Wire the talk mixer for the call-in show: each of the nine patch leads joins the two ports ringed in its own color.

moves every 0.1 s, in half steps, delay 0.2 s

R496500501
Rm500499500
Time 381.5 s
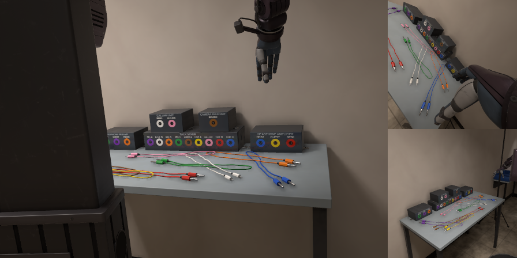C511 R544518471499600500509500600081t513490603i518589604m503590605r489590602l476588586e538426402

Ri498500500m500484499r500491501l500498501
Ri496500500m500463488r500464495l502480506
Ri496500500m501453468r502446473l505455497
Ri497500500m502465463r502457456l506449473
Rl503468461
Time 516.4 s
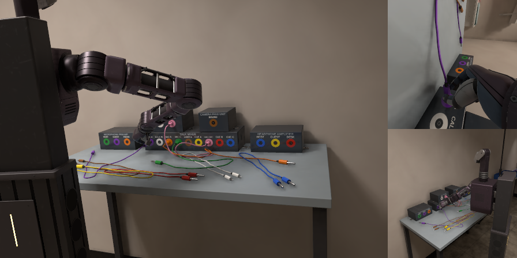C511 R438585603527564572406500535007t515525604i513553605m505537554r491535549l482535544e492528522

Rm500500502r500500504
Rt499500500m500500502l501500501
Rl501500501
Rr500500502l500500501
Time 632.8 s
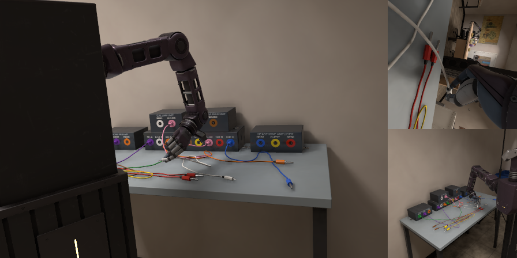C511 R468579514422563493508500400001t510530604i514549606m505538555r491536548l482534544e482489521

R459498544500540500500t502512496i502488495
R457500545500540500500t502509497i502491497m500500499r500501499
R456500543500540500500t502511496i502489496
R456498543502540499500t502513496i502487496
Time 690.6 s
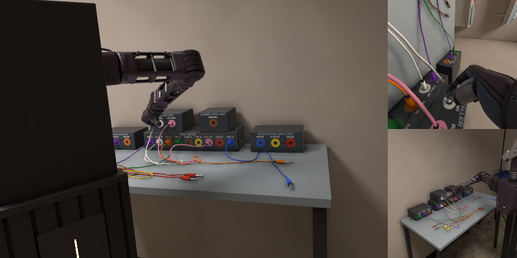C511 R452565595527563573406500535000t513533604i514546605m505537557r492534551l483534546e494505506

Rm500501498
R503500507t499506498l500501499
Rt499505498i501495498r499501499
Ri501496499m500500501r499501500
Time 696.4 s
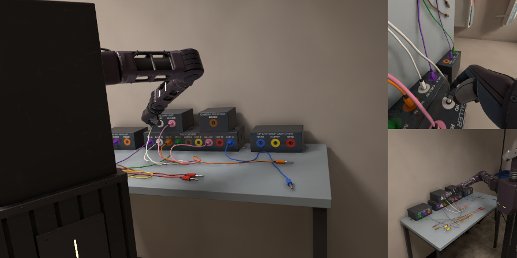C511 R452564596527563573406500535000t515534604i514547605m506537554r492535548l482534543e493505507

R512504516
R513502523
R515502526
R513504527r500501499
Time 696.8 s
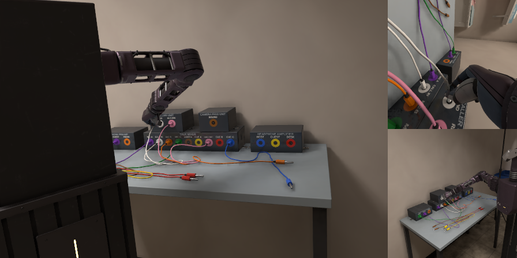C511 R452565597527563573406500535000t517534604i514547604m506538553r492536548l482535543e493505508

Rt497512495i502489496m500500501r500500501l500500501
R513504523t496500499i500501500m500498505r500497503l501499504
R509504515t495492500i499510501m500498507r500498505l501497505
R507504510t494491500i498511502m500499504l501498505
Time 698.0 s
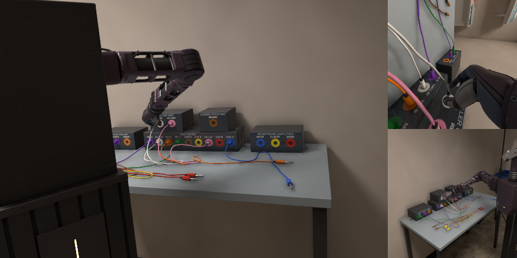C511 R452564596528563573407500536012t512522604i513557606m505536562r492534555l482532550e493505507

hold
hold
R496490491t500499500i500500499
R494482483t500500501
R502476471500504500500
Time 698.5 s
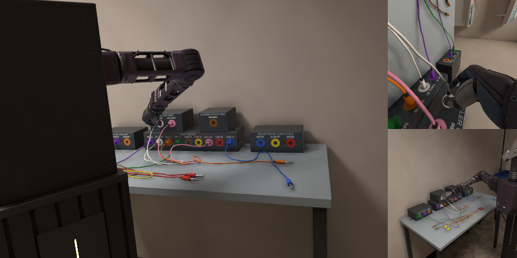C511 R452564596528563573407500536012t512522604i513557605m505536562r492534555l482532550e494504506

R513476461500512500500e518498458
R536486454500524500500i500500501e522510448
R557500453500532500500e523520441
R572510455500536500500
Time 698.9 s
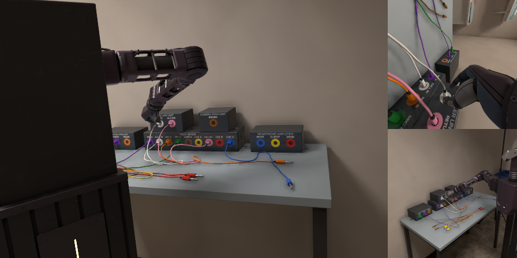C511 R456560588534563570410500544012t512522605i513557605m505536562r492534555l482532550e497504499

R578516454500540500500
R579516456500540500500
R579516456499540498500
R579516456499540498500t500500499
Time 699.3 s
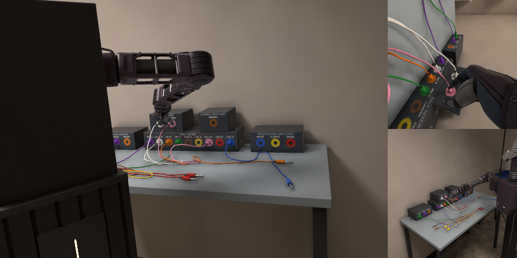C511 R472563579551563558425500566012t512522605i513557606m505536562r492534555l482532550e501509486

R579516456500542500500e506524451
R581516455500542500500e503524454
R579516456500540500500e501520460
R579516456499540498500e499520465
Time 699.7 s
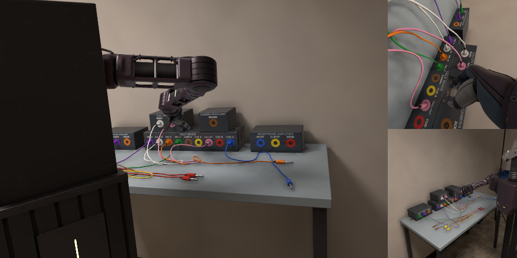C511 R490566569566563541447500585012t512522604i513557606m505536562r492534555l482532550e502513476

R582516457499542498500
R582516457499542498500
R580516458500540500500
R580514458500540500500
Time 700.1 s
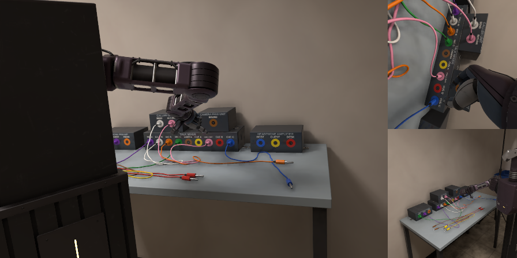C511 R507569560575563520474500596012t512522604i513557606m505536562r492534555l482532550e502516469

R582516457500540500500e499502489
R580516458500540500500e501494497
R582516457499540498500e501496502
R582514457499542498500e499506503
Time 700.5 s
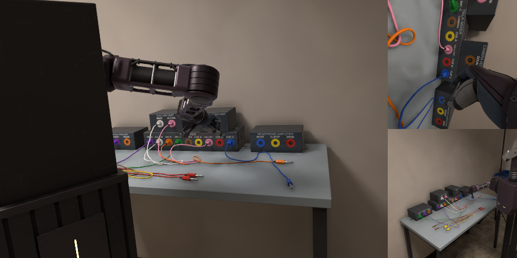C511 R524573550577564499501500600012t512522604i513557606m505536562r492534555l482532550e502517466

R582514457499542498500
R582514457500540500500
R583514456500540500500
R583514456500540500500
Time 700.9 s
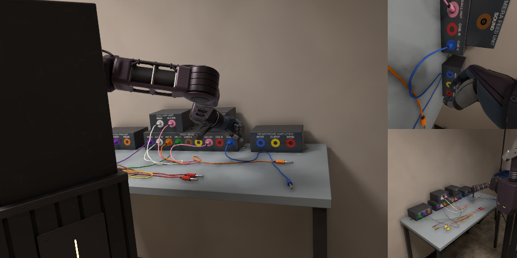C511 R542576540574563476530500595012t512522604i513557606m505536562r492534555l482532550e502519467

R581514460499540498500
R581514460499540498500
R572514461500536500500
R556510469500528500500e490528527
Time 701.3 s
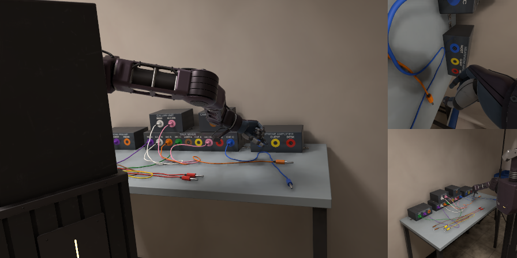C511 R559580531564563456556500583012t512522604i513557606m505536562r492534555l482532550e501521472

R535504481499518498500e490528520
R515502491e495514513
hold
hold
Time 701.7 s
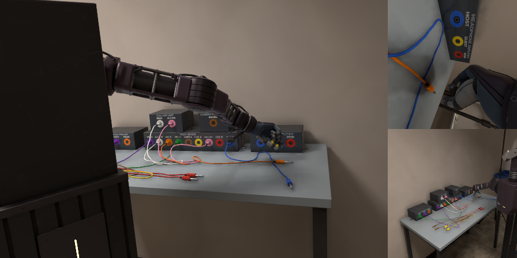C511 R568581526557563447568501574012t512522604i513557606m505536562r492534555l482532550e500525476

hold
hold
R497500499500496500500t500498500i499502499
R495502498500488500500
R492506497502480499500i500502500
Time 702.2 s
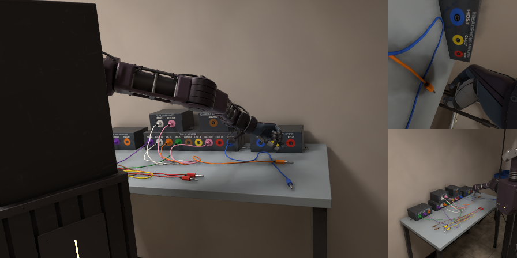C511 R568582526558563448567501574012t512522604i513557606m505536562r492534555l482532550e500525476

R489508496502472499500
R489514496500468500500
R491518495500470500500
R492528497500480500500
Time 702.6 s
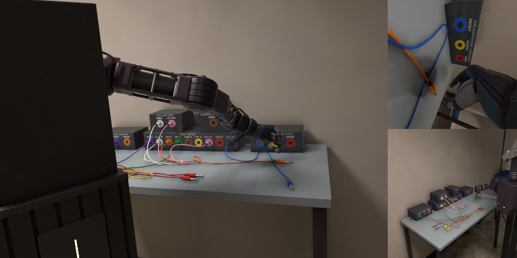C511 R567584526566563459553500585015t512520604i513559605m505536562r492534555l482532550e500525469

R495536498500488500500
R496536502
R496530502
R496520502
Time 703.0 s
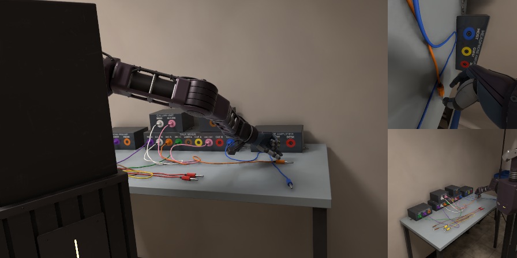C511 R566591525570563466544500590015t512520604i513559605m505536562r492534555l482532550e499528467

R497510499
hold
hold
Rt501506500i500494500
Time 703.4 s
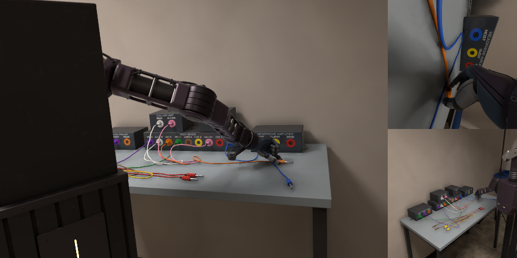C511 R566594525570563466543500590015t512520604i513559605m505536562r492534555l482532550e498531468

Rt501502500i500496500
Rt501510498i501490497m500500499r500500499l500501499
Rt500504500i500494500m501500500r500500501l500501500
Ri500497500r500500501
Rt500501500i500499500
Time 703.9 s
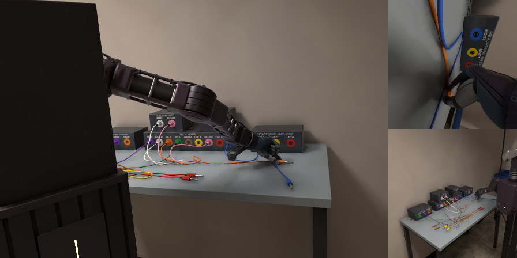C511 R566594525570563466544500590005t513526604i514552604m505536562r492534555l482533549e498530468

Rt501511496i502490495m500500498r500500498l500500499
Rt502519492i503482492m500500497l500500498
Rt502519492i503482492r500500497
R498494501t502520492i503481492m500500497l501500498
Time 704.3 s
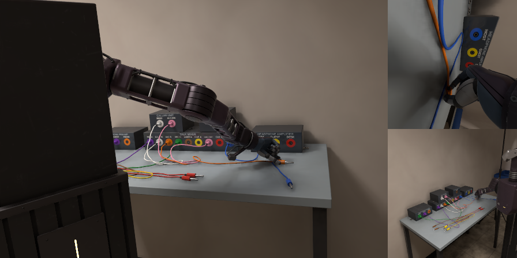C511 R566594525570563466544500590003t513528604i514550604m506536561r492534555l482533549e498530468

R498488501t501512496i502487496r500500498l501501498
R496472502t501506499i500492498m500500497r500500498
R496462500t503506498r500500498l500500498
R497460499t504507498i500492497m500500497r500500498l500500498
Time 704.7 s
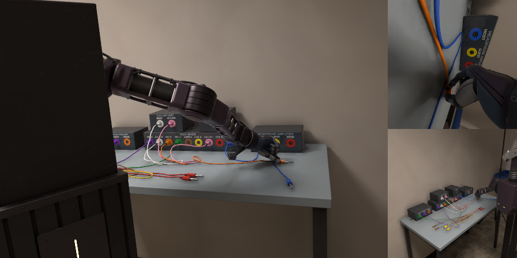C511 R566591526570563466544500590002t511528603i515550605m506536557r492534552l483534546e499529467

R497470499t503510497i500491497r500500498
R498482501
Rm500501498r500501498l500500498
hold
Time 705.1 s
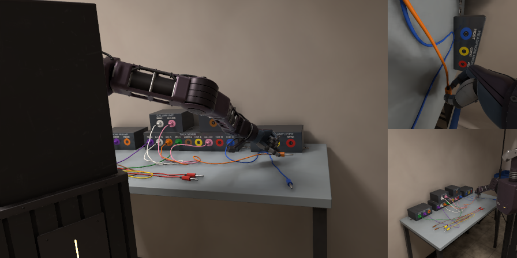C511 R566585526570563466543500590003t514527604i513550605m506536555r492534550l482534545e500524465

hold
R490484502500496500500
R483466506500492500500t500510498r499501499l500501500
R473436508500486500500
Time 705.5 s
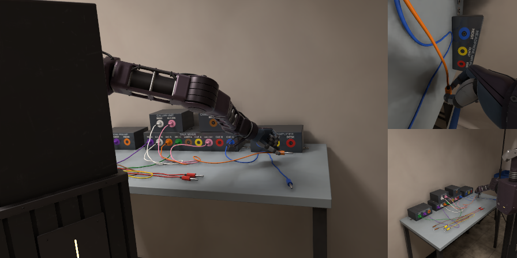C511 R566584526570563467543500590003t514528604i513550605m506537553r492534548l482534543e500524465

R464414513502480499500e511426473
R454404519502474499500t501511496i502489496r500501499e511394481
R447410523500472500500t501513495i502487495
R430434531498472501500t502515494i503485494r500501500e501402506
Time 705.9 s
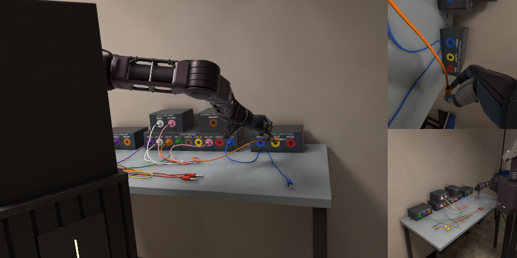C511 R559569529574563477530499595003t513528604i513550605m506537553r491535547l482535543e502509459

R417460539500474500500t502517493i503483493e499438512
R404484545500474500500t502519493i504481492
R399494548501474502500t502521491i504478490
R397498549500472500500t502518493i504482492
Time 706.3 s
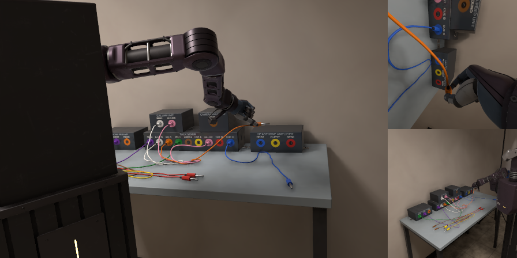C511 R544559537577563491512500599002t513529604i513550605m506537553r491536547l482535543e502495460

R395498549500472500500t501511496i502489496
R393500550500474500500t501508498i499491497
R395500549500474500500t504508498i494491497
R395500549500472500500t506509498
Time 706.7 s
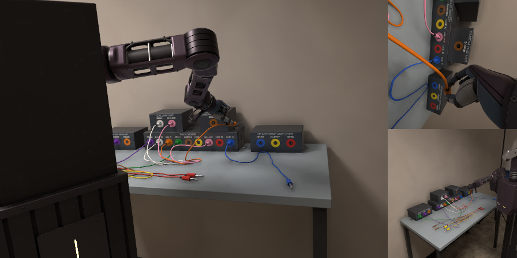C511 R523559547577563506493500600002t511529604i516550605m506537553r491536547l482535543e503496465

R397498549501472502500t504510497i500491497
R397498549501474502500
R395500549500474500500
R396500551500474500500
